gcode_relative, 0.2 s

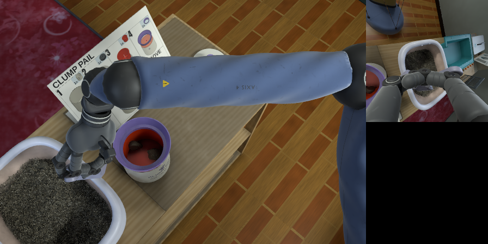R 766 16 356, -15 53 -83, 19 84 50, 0, tips 0 -3 165, 15 -26 119, -15 32 178. Base. Camera 444 -28 1173, 30 -26 -92, -65 -76 0

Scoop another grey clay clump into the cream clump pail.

G91 G1 X19.8 Y42.5 Z-5.3 A0.8 B0.6 C6.5 S0.0
